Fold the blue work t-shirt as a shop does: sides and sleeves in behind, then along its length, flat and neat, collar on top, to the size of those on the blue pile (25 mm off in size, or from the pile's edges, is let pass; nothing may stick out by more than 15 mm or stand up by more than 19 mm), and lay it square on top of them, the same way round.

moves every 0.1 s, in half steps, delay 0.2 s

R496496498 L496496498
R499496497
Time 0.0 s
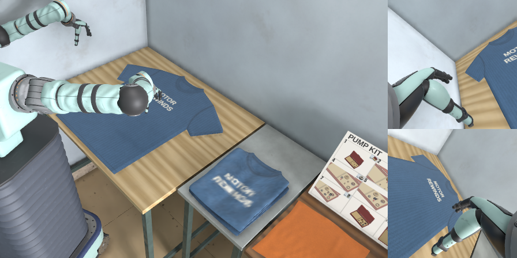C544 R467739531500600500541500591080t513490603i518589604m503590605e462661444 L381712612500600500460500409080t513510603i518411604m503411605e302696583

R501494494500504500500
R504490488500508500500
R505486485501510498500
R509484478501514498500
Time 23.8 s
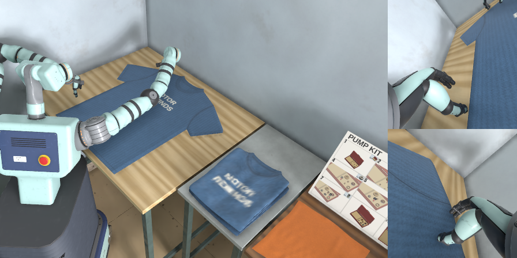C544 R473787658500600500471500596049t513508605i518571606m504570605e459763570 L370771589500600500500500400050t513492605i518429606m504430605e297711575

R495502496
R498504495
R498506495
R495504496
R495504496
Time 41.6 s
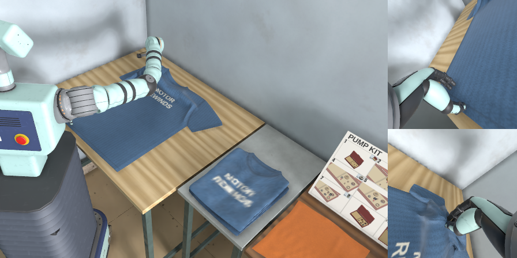C544 R454761636500600499477501597001t512535603i516548605m502549604e459722541 L367787556500600500527500404041t513488605i518434606m504434605e305772519

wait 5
L498498499
L498502499e496496513
L498506499e493494519
L498506499e493494519
L499506497e494494517
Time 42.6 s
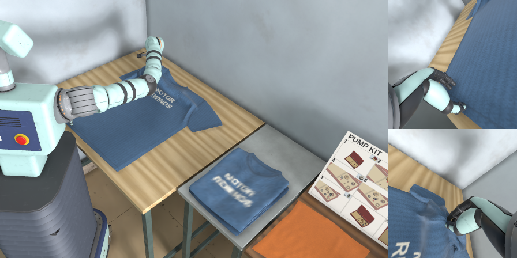C544 R454761636500600499477501597001t512535603i516548605m502549604e459722541 L367789556500600500527500404041t513488605i518434606m504434605e304772521

L499506497e494494513
L496504498e496496509
L496504498e497498505
L499508497e498500504
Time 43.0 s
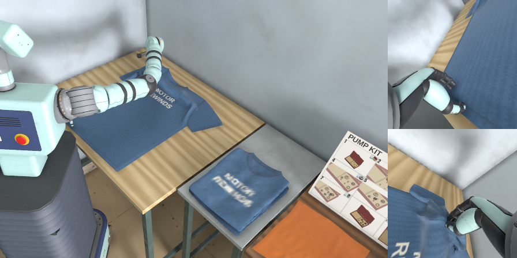C544 R454761636500600499477501597001t512535603i516548605m502549604e459722541 L367790556500600500527500404041t513488605i518434606m504434605e303771523

L498496499t499500500e500498504
L496496498
hold
L499498497
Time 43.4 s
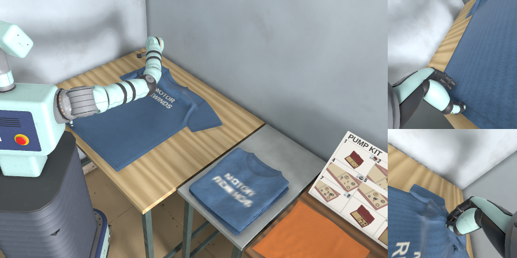C544 R454761636500600499477501597001t512535603i516548605m502549604e459722541 L367790556500600500527500404042t513488604i518433606m504434605e303771522

hold
hold
hold
hold
hold
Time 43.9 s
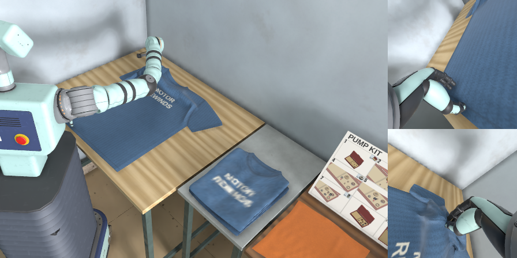C544 R454761636500600499477501597001t512535603i516548605m502549604e459722541 L367790556500600500527500404042t512488604i518433606m504433605e303771523

L499500497m500499501
L499502497
Li500500499
Lm500499500
L498502499t500499500m500501500
Lt501493499i500504500m500503499
Lt501486498i500509500m500505499
Lt502481497i500512499m500506499
Lt502481496i500513498m500507499
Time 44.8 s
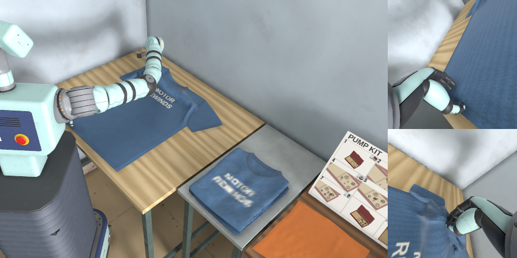C544 R454761636500600499477501597001t512535603i516548605m502549604e459722541 L367790556500600500527500404035t513484604i518436605m503436605e303771523

L497502496t501489498i500509499m500506500
Lt500498500i500504500
Lt499503502i500500501m500502501
L499502497t499505502m500501501
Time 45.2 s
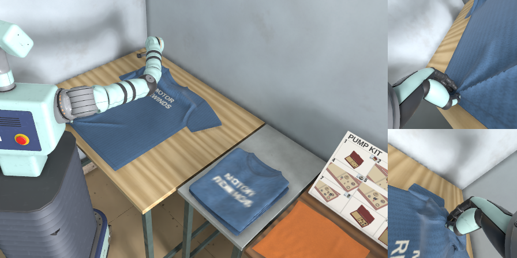C544 R454761636500600499477501597001t512535603i516548605m502549604e459722541 L367791556500600500527500404010t514468602i518447604m504443604e303771523

Lm500501501
Lt499504501i500499501
Lt499506501i500496501m500499501
Lt499509502i500493501m500496501
Lt499511502i500491501m500494501
Lt499510502i500491501m500494501
Lt499510501i500493501m500494501
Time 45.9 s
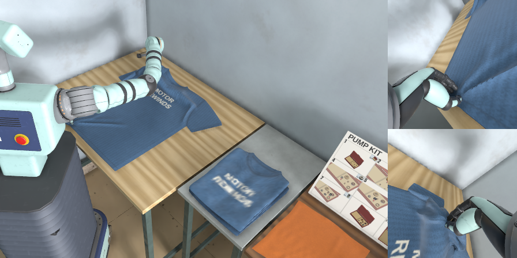C544 R454761636500600499477501597001t512535603i516548605m502549604e459722541 L367791556500600501527500404016t513473603i517446604m503444605e303771523

Lt500510501i500494501
L497502496t500510500m500496500
hold
Lt500506500
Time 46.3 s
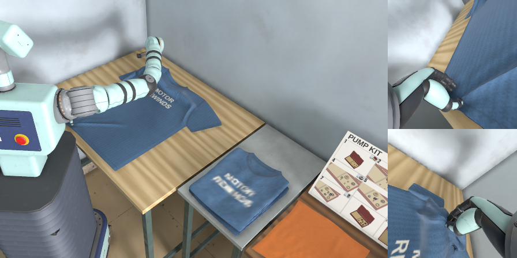C544 R454761636500600499477501597001t512535603i516548605m502549604e459722542 L367790556500600500527500404028t512480604i517439605m503439605e303771523

Lt500499501i500501500m500502501
Lt501492499i500505499m500502500
Lt502479496i500513497m500506499
Lt503468490i500520494m500510497
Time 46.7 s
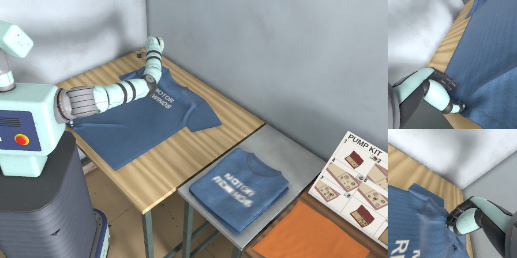C544 R454761636500600499477501597001t512535603i516548605m502549604e459722542 L367790556500600500527500404035t513486605i517439606m503438605e303771523

Lt503471489i499519494m500510497
Lt502482493m500508498
Lt500494498i499507498m500503500
L498500499t500499500i500504499m500500501
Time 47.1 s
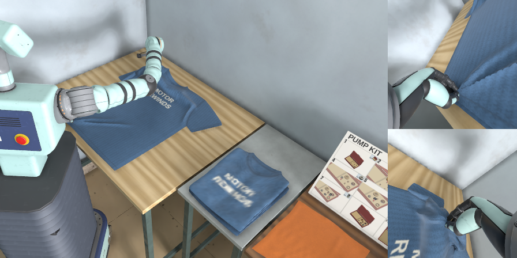C544 R454761636500600499477501597001t512535603i516548605m502549604e459722541 L367791556500600500527500404002t514464600i517451603m503447603e303771523

L498502499t500501501i501503500
Lt500503502i501502501m500499502
Lt500505502i501500501
hold
L499504497t499504502i500499501
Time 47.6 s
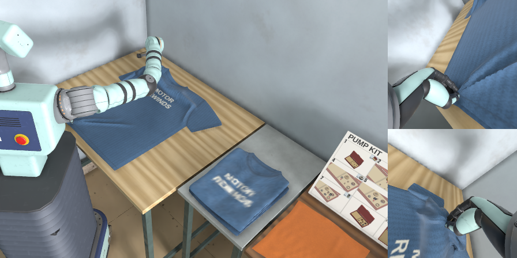C544 R454761636500600499477501597001t512535603i516548605m502549604e459722541 L367791556500600500527500404003t514466602i517452604m503448604e303771523

Lt499505502i500497501m500498501
Lt499507502i500493501m500496501
L497502496t499509501i500491501m500495501
Lt499510501
Lt499510501i500493501m500496501
Lt500506502i501496502m500498502
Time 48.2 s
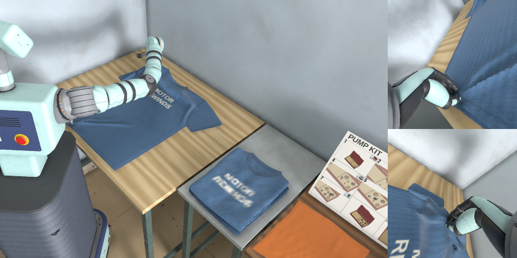C544 R454761636500600499477501597001t512535603i516548605m502549604e459722541 L367791556500600500527500404014t513473603i517447604m504446604e303771523

Lt501498500i500499500m500500501
Lt501489498i500505499m500503499
Lt502482495i500510497m500505498
L499502497t502481494i500511497m500506498
Lt502481492i499512496m500507498
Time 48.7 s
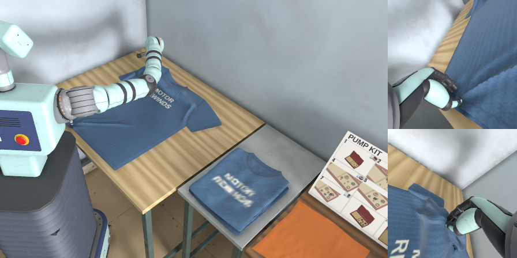C544 R454761636500600499477501597001t512535603i516548605m502549604e459722542 L367791556500600500527500404011t513471603i517448604m504446604e303771523

L499500497t502483491i499512495m500507498
L499502497t502483492
Lt502485493i500512496
Lt502487495i500510497m500504499
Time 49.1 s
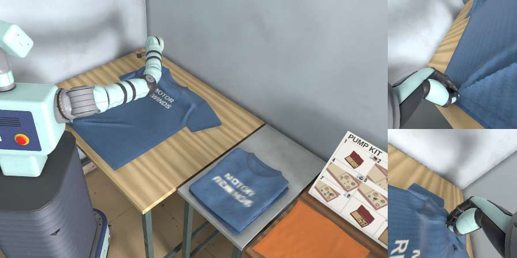C544 R454761636500600499477501597001t512535603i516548605m502549604e459722541 L367791556500600500527500404000t513464602i517451603m503451603e303771523

Lm500505499
Li499511496
Lt502482491i499514494m501507497
Lt503479489i499516493m501508496
Lt503477488i500517493
L496502498t504476487i501518492m500508496
